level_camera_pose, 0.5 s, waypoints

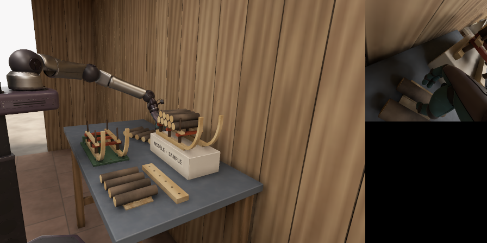R -117 409 1312, -8 99 6, 80 10 -58, 40, tips 15 19 124, 24 74 125, 7 75 125, -10 40 66, -21 39 60. Base. Camera 465, 1 24 97, 100 -4 0
R471602578492599506580510442040t500500500i500500500m500500500r500500500l500500500 B500500500

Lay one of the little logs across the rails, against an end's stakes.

R471609578492599506581510442040i500501500
